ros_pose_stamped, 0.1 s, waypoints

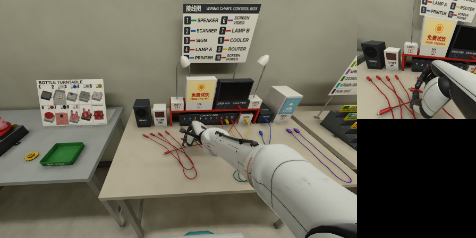R 564 89 76, 28 42 -86, 94 -31 15, 0, tips 25 51 155, 26 78 156, 9 64 89, -14 60 80, -31 60 72. Base. Head -3 37. Camera 27 152 622, 80 -4 -60, -5 -100 0
pose: {position: {x: 0.5640, y: 0.0894, z: 0.0765}, orientation: {x: -0.771, y: -0.579, z: -0.249, w: 0.088}}
gripper: {position: 0.0000}
thumb: {thumb_x: 0.0248, thumb_y: 0.0514, thumb_z: 0.1548}
index: {index_x: 0.0261, index_y: 0.0782, index_z: 0.1565}
middle: {middle_x: 0.0094, middle_y: 0.0642, middle_z: 0.0892}
ring: {ring_x: -0.0139, ring_y: 0.0602, ring_z: 0.0799}
little: {little_x: -0.0312, little_y: 0.0597, little_z: 0.0724}
base: {forward: 0.0000, left: 0.0000, turn_left: 0.000}
head: {pan: -0.051, tilt: 0.644}

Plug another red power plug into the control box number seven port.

pose: {position: {x: 0.5953, y: 0.0465, z: 0.0820}, orientation: {x: -0.827, y: -0.497, z: -0.257, w: 0.055}}
thumb: {thumb_x: 0.0250, thumb_y: 0.0585, thumb_z: 0.1520}
index: {index_x: 0.0277, index_y: 0.0722, index_z: 0.1534}
middle: {middle_x: 0.0094, middle_y: 0.0644, middle_z: 0.0893}
ring: {ring_x: -0.0141, ring_y: 0.0606, ring_z: 0.0798}
little: {little_x: -0.0302, little_y: 0.0587, little_z: 0.0728}
base: {forward: -0.0001, left: -0.0002, turn_left: 0.000}
head: {pan: -0.051, tilt: 0.649}
